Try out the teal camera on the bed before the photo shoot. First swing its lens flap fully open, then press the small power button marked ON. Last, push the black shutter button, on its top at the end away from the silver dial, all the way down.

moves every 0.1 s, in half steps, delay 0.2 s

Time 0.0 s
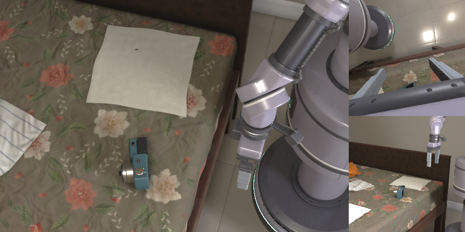C559 R534788393500600500470500404110e578665431

hold
R494504505499502498500
R484510512501504497496
R465520523502506495500
R443530534500510491496
R432538543498512490500
R427542546496512491497
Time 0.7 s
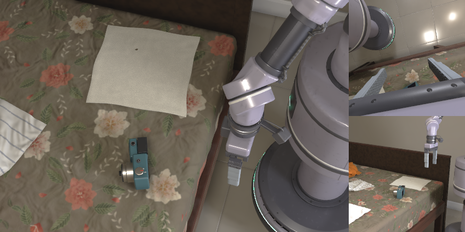C559 R528791397504600500467502406103e574667430

R425542547494510492500
R423544548492508493497
R422544546491506495500
R421544544490504498496
R423544543489502501500
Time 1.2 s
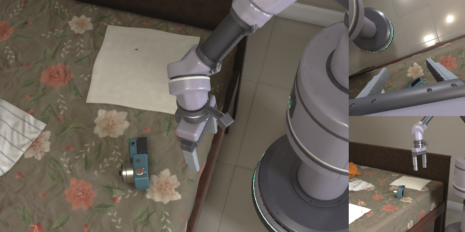C559 R508803410513599493458499409097e554677433

R423546543487502502495
R420546542484498503500
R420548542483496506495
R421550540482494509500
R421550538481490511495
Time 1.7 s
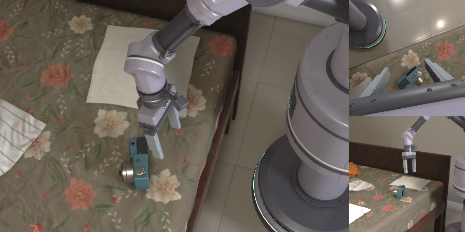C559 R486815422515597480458488410083e536693442

R421550535478486515500
R424550532477484517494
R432548525476482520500
R442544519477482522495
R453540513478482524500
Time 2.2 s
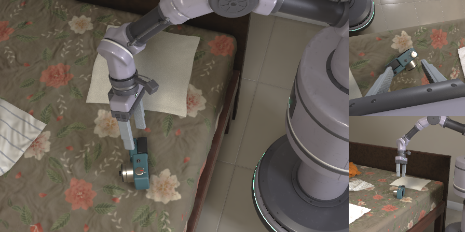C559 R466829432508593463472466410072e524714454

R463534506480480523495
R471530500482480522500
R480526494482480522500
R488520493484484518500
R495512494490490511500
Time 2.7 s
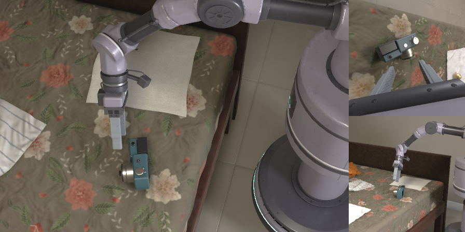C559 R456839435500584446497447416062e519732463

R498506496494494507500
hold
R499500498
hold
hold
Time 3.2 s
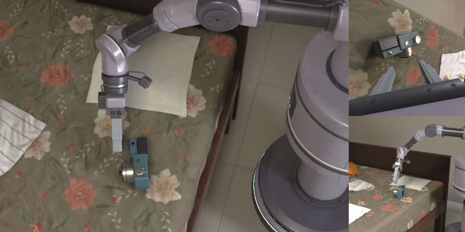C559 R455841434497581441508441420062e519738465

R500506496
R502514490
R503528479499500498500
R502540468
R499546465501502497500
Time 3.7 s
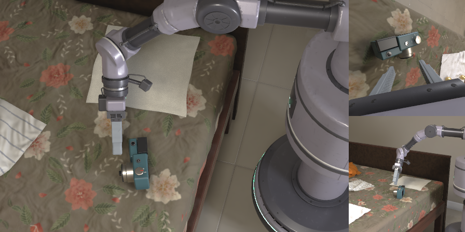C559 R455844432497581441508441420062e519739464

R502546466501504497500
R501538471
R499528480
R499522485
R498516487
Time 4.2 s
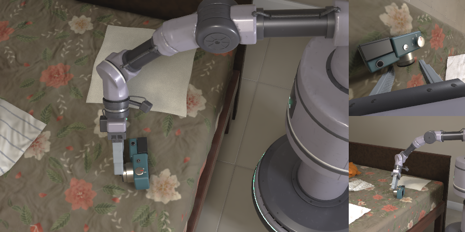C559 R455855423499581441505441419062e518750459

R498512492
R499510494
hold
hold
R500500500
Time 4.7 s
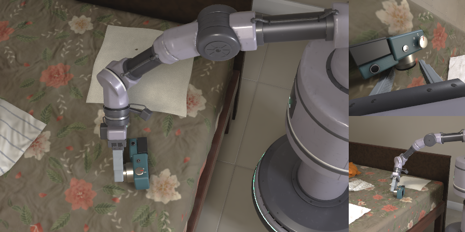C559 R455859420498581441505441419062e519755457

R500500500500500500486
hold
hold
hold
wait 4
R497500499500500504500
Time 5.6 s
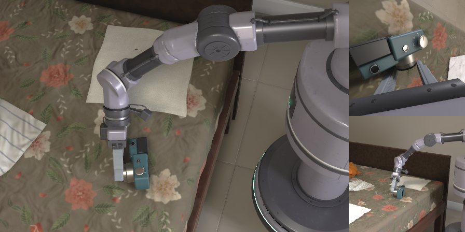C559 R455859420498581441505441419050e519755457

R497498499499500512500
R496498500498500519500
R493496499497500526500
R494496501497500530500
R494496501499500529500
R496496500499500527500
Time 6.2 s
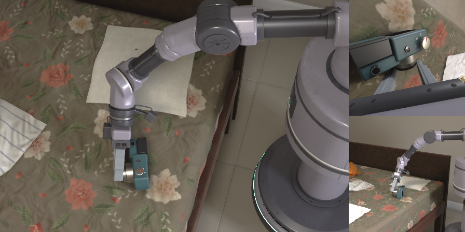C559 R454859420487579440514441420050e518748458

R496496500499500525500
R496496502497500526500
R496496502499500525500
R496496500499500521500
R497496499498498514522
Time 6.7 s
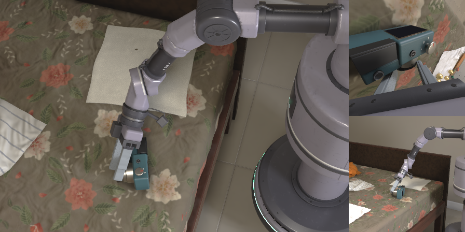C559 R452857420467571438529445421050e518742459

hold
R500500500501500502500
hold
hold
hold
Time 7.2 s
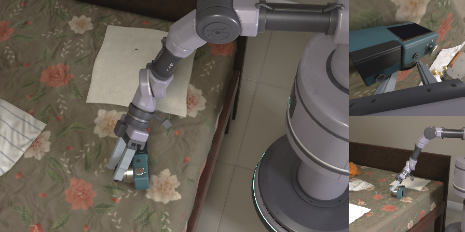C559 R451857420459567438535448422060e518742460

hold
hold
R498500501497502495500
R498500501492504488500
R496500500488506479500
R494500501486506471500
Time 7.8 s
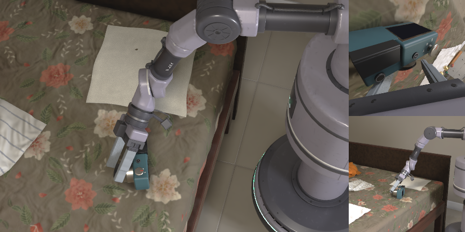C559 R451857420460567437533446422072e518742460

R494500501485508469500
R494500501485510467500
R496500500483510468500
R496500500481510469500
R495500498481510469500
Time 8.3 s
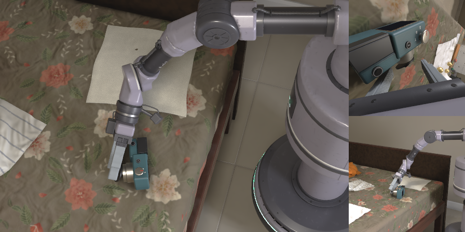C559 R450857420474566430509430430072e519749462

R496500497478510473500
R497494495476508483500
R496490491474506492500
R489488492482504500500
R487486495494502505500
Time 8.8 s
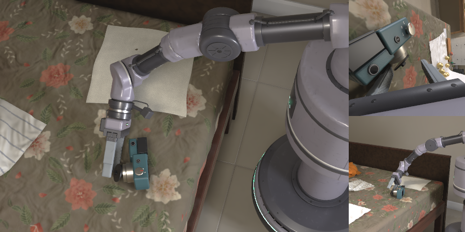C559 R449856419482556419486417446072e521765465

R486482498498500510500
R488480499500500513500
R496478500501496520500
R502476499503490525500
R506480499505486529500
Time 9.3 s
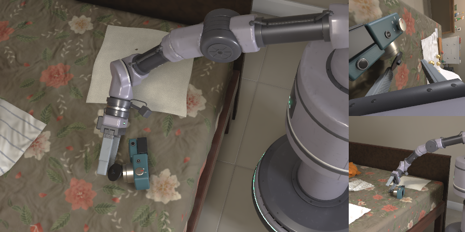C559 R446851418478550417493414450072e522767466

R508484498506484531500
R511486499507484532500
R511488499507484534500
R513490498507484532500
R513490498508484531500
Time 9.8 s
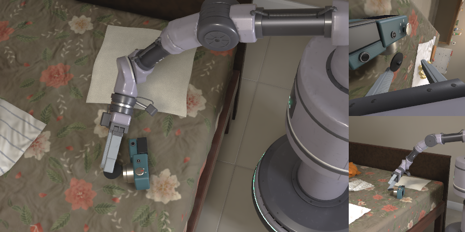C559 R448846418474548416525419446072e520757466

R513490500508486531500
R516488501507486532500
R519492502507484534500
R519494502509484533500
R518494500507486530500
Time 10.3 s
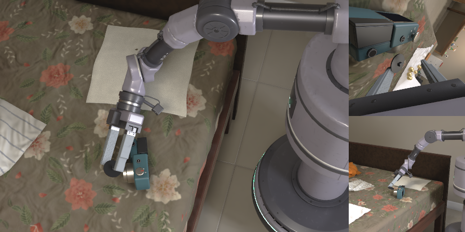C559 R451844418471546416556437446072e519750467

R518496500507488528500
R516500501508488525500
R512500503506488522500
R510500502504492518500
R507500501503494512500
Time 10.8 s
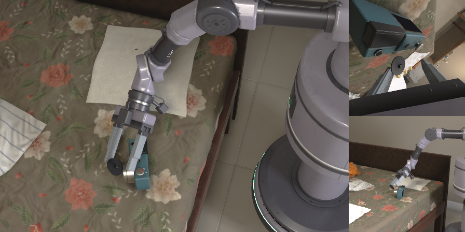C559 R456843419469544416577460451072e519745468

R504500500503496505500
hold
hold
R498500505
R496498511501500497500
R500496518505502491500
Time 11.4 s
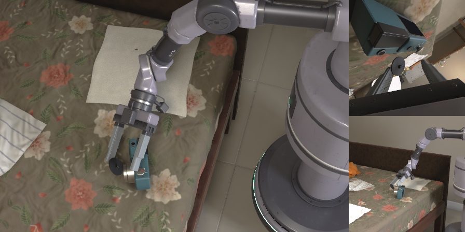C559 R458843419469544416582467453072e519745469

R504494522510504484500
R510492522516504477500
R515490517518506474460
R516490510523506474460
R516490506525506473460
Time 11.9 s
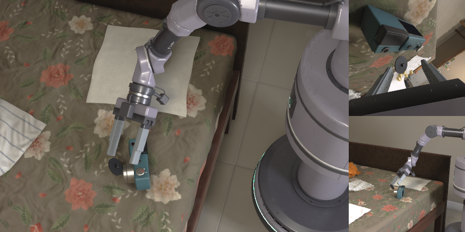C559 R458841424472553420576461448072e520739470

R516490501526508475500
R516490497527508478500
R517492494528508480460
R516496492529512482468
R515500489529514486500
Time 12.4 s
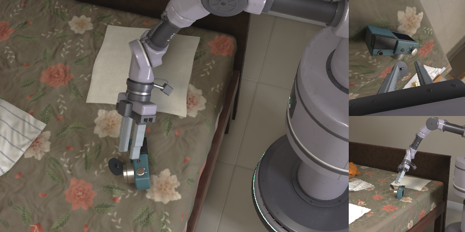C559 R463839425482574436562458434032e521723463

R512504488531514490500
R509510491530516493500
R506514495524518495500
R503514496517514499500
R501512497512508501500
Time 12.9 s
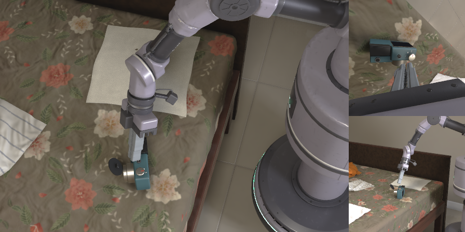C559 R466839423485591460547471416000e524713451

R500506500507504501500
hold
hold
R500508500
R501516502
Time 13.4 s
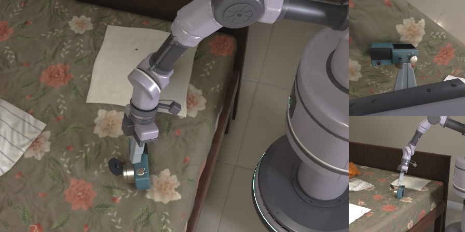C559 R467842422482594470540479411000e524712446

R501520502499500498500
R500520500
R500518500
R500514500
R500510500
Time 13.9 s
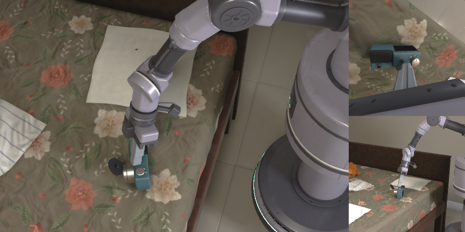C559 R467846423483594470540479411000e523716446

R500510500
hold
hold
R501492502
R498478505
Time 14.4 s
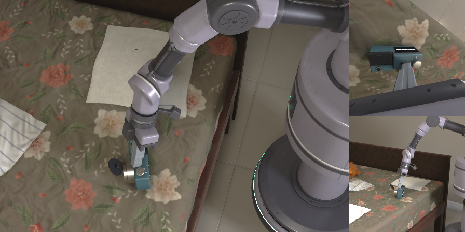C559 R467848423483594470540479411000e522718446

R491472524
R486474540
R483490548
R485504547
R489514536
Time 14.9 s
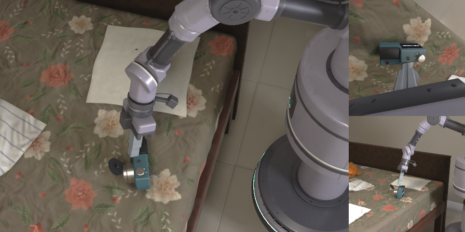C559 R465842429483594470540479411000e524714450

R492518521
R496518511
R498518505
R499516503
R500514500
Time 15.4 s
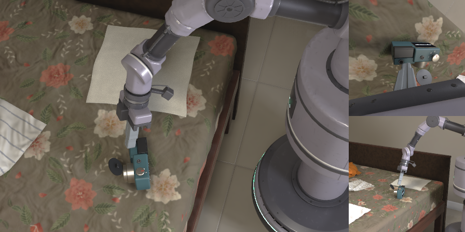C559 R462847436484594470540479411000e522718455

R500512500
R500510500
R500508500
hold
hold
